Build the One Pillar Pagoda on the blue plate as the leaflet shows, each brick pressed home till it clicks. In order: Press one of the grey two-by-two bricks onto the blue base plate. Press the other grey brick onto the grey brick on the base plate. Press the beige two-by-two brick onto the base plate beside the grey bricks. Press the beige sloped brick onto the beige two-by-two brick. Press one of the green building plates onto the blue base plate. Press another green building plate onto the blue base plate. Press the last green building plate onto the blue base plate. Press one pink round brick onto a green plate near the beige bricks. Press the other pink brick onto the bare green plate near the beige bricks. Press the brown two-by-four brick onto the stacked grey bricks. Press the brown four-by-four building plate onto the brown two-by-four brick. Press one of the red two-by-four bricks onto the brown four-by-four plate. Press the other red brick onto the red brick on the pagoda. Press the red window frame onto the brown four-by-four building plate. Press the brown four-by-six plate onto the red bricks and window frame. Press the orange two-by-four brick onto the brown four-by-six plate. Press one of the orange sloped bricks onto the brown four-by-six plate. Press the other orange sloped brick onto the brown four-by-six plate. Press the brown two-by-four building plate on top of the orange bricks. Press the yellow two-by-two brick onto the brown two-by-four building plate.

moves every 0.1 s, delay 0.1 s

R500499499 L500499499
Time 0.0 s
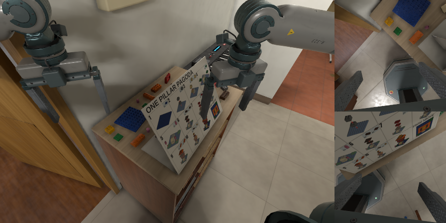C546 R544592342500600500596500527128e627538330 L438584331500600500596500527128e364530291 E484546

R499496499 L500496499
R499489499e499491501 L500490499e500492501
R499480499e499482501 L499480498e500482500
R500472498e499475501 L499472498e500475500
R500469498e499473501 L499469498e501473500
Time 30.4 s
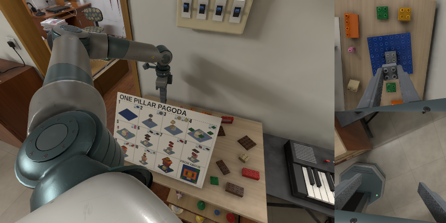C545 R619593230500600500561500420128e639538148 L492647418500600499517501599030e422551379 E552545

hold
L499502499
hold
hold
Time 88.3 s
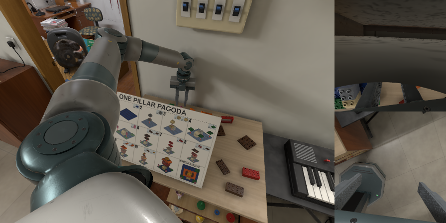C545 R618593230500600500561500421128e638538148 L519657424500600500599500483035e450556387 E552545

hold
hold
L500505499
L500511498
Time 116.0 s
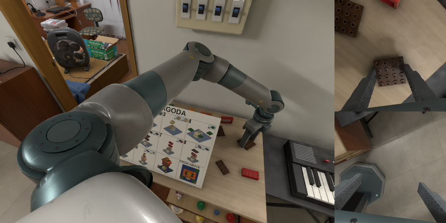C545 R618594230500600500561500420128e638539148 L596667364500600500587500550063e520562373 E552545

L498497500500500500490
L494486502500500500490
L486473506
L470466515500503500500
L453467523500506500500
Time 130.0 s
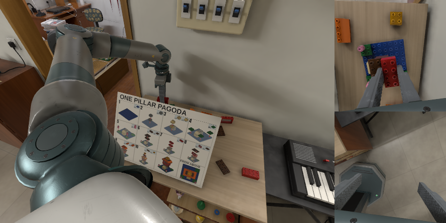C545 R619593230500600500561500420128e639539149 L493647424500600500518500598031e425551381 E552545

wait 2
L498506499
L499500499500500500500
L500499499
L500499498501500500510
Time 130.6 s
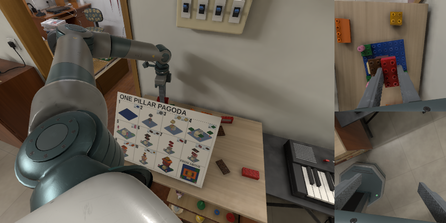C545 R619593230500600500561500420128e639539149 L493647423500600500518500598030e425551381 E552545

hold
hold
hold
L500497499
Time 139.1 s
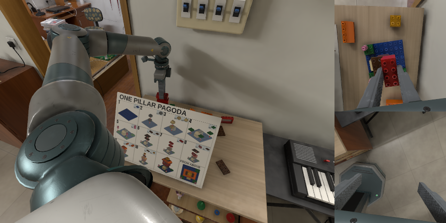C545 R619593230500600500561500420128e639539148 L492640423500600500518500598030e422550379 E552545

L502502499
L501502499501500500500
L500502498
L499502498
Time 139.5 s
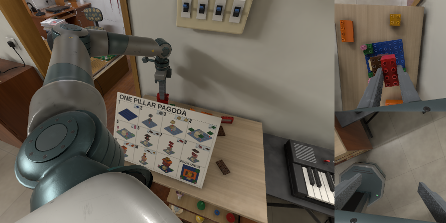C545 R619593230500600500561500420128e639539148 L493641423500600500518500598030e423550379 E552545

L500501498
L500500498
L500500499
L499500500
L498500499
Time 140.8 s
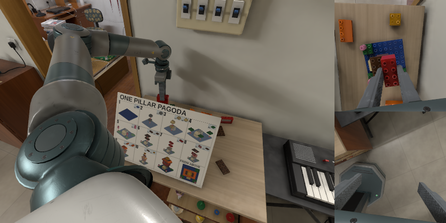C545 R619594230500600500561500420128e639539150 L493642424500600500518500598030e424550381 E552545

hold
L498506499
L499500499
L499499499500500500500
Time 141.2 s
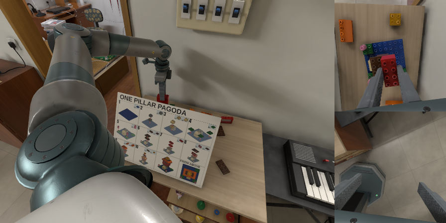C545 R619594230500600500561500420128e639539149 L493642424500600500518500598030e424550381 E552545

L499499499500500500510
hold
hold
hold
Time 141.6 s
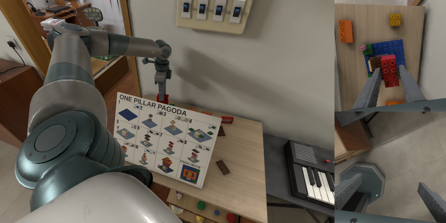C545 R619593230500600500561500420128e639539148 L493642423500600500518500598040e424550379 E552545

L500496498
L502486495500501500500
L505475489500504500500
L514473473500511500500
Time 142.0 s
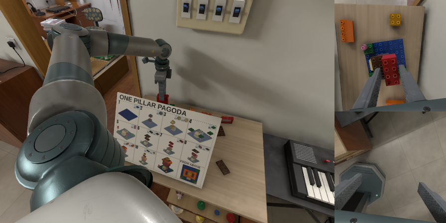C545 R619593230500600500561500420128e639539148 L493640422500600500518500598040e423550379 E552545

L524479458500520500503
L540494452500529500500
L553507456500537500510e537493514
L564518467500542500500e557493520
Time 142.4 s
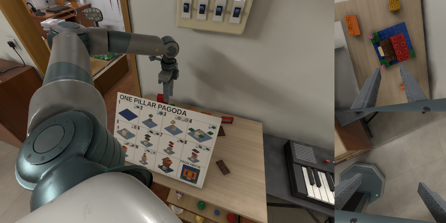C545 R619593230500600500561500420128e639539149 L503634409500600500542500591053e424548379 E552545

L569522477500546500511e568494520
L571523485500547500500e575499518
L572523490500547500511e576502513
L574518493500545499500e579506509
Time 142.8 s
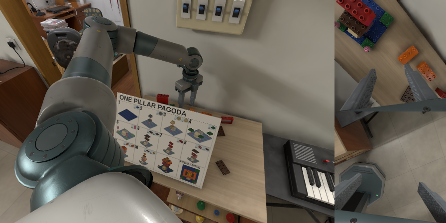C545 R619594230500600500561500420128e638539148 L526643402499600500584501555075e444547386 E552545

L575515494500543499506e579508504
L577509494500538499500e579509499
L576506494500532499500e578510494
L576504495500523499500e577510489
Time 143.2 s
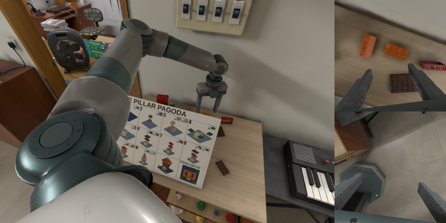C545 R618594230500600500561500420128e638539148 L553649400499600500600501507081e471549388 E552545

L572504495500514499500
L557510495
L538516496
L518515498
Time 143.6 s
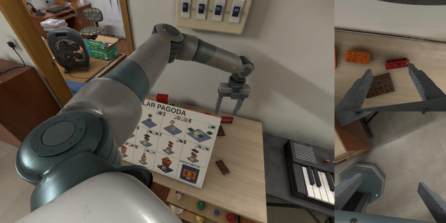C545 R618593230500600500561500420128e638538148 L576650398499600499600501490081e496552384 E552545

hold
hold
hold
hold
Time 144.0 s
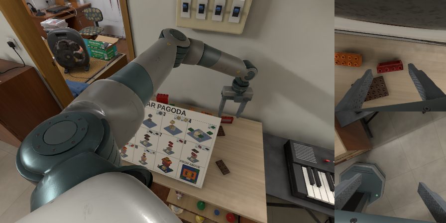C545 R618593230500600500561500420128e638538148 L579654398500600499600500491081e501555382 E552545

L499510500
L499520500501499500500
L498526500
L499524500
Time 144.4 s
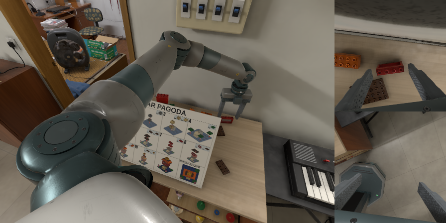C545 R618593230500600500561500420128e638538148 L579658398500600500600500491081e502557382 E552545

L499516499
L499509499
hold
L499500500500500500460
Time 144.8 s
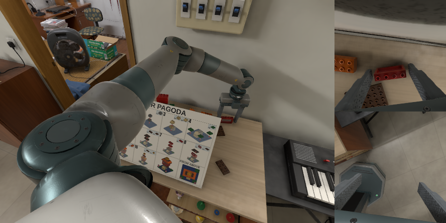C545 R618593230500600500561500420128e638538148 L579664398500600500600500492081e503561381 E552545

L499499500500500500460
L499499499500500500460
L499499499500500500490
L498498499500500500490
L490490499500500500490
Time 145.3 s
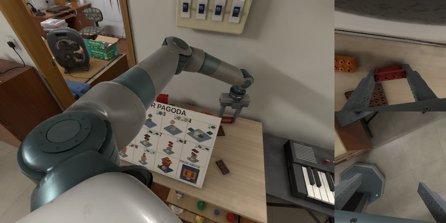C545 R618593230500600500561500420128e638538148 L579664398500600500600500492063e503561381 E552545

L479481498
L461473497500502499500
L444472495500503500500
L433472495499504500500e434477515
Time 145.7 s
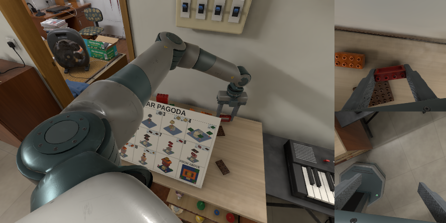C545 R618593230500600500561500420128e638538148 L573659398500600501600500491063e496557383 E552545

L429475495499504500500e431479510
L427478498499504501500
L426482501499504501500
L426485506499504501500
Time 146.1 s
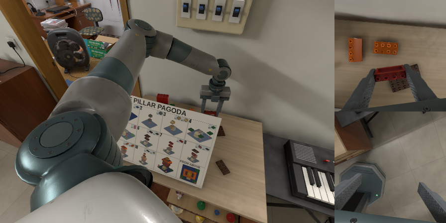C545 R618593230500600500561500420128e638539148 L550650396501600501599499486063e471549388 E552545

L425488510499503501500
L427488515500502501500
L428486519
L431482523
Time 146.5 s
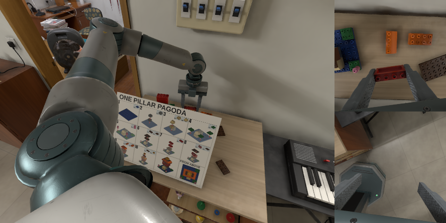C545 R618593230500600500561500420128e638538148 L525645400501600500598500482063e445548386 E552545

L433480524
L439483524
L447491521
L462505516500499500500
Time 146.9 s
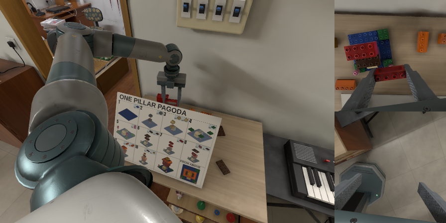C545 R619593230500600500561500420128e639539148 L502639408501600500598500482063e424549379 E552545

L476516509
L489516504
hold
hold
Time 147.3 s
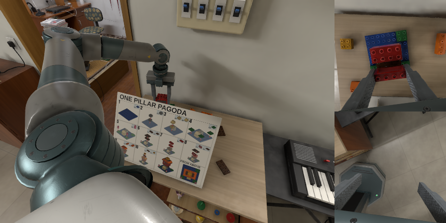C545 R619593230500600500561500420128e639539148 L491643413501600500599499483063e418551376 E552545

hold
hold
hold
hold
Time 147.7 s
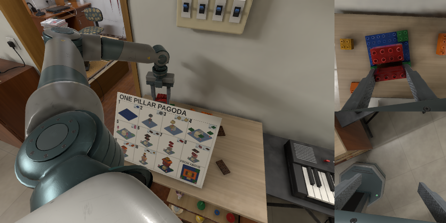C545 R619593230500600500561500420128e639539148 L491644413500600500599500483063e417551376 E552545

L501498498
hold
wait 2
L500500500
L499501500
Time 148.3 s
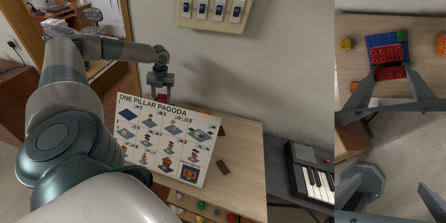C545 R619593230500600500561500420128e639539148 L491643413500600500599500483063e417551377 E552545

L499502500
L499502499
L500502499
L500502499
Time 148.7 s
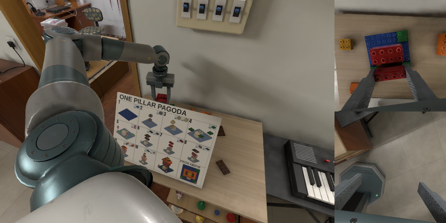C545 R619593230500600500561500420128e639539148 L491644413500600500599500483063e418552377 E552545

L499502499
hold
L500500499
L501500499e505497503
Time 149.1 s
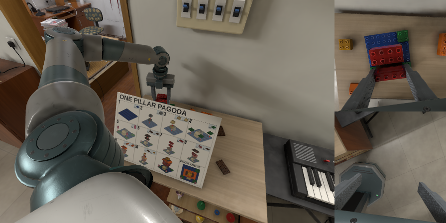C545 R619593230500600500561500420128e639539149 L491645413500600500599500483063e418552377 E552545

L500500500
L499501501
L498503500500500500500
L498506500
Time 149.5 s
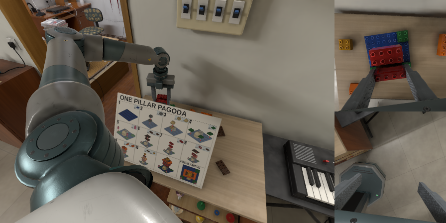C545 R619594230500600500561500420128e639539149 L491646413500600500599500483063e418552377 E552545

L498508500
L498510500
L498510501499500500500
hold
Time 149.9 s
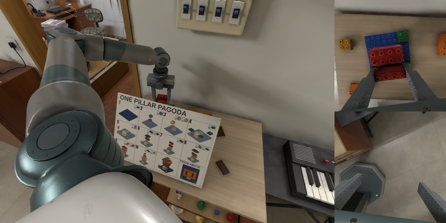C545 R619594230500600500561500420128e639539149 L491646414500600501599500483063e419552378 E552545

hold
hold
L498504499
L498500498
L498499498
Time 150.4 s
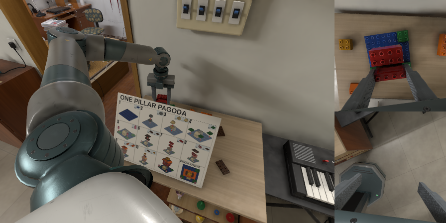C545 R619594230500600500561500420128e639539150 L491646414500600500599500483063e420552379 E552545

L498500497
L499500497501500500500
L500500497
L500500499
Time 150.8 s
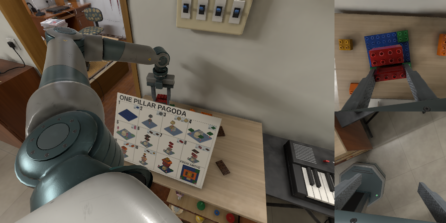C545 R619594230500600500561500420128e639539148 L491646413500600500599500483063e418552377 E552545

L499500501
L498500500
L498500498
L498503498
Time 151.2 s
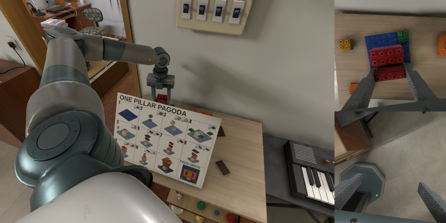C545 R619594230500600500561500420128e639539149 L491646413500600500599500483063e419552377 E552545

L499505499
L499507501
L498508501499500500500
L498508501
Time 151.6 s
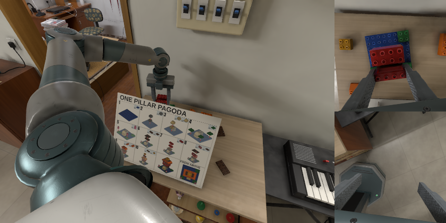C545 R619594230500600500561500420128e639539149 L491646413500600500599500483063e419552378 E552545

hold
hold
L499503500
L500500499501500500500
L500499499
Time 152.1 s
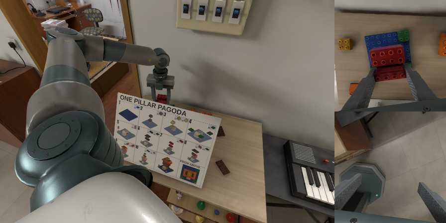C545 R619594230500600500561500420128e639539149 L491647414500600500599500483063e419552378 E552545

L500499499500500500510
hold
hold
L500498498
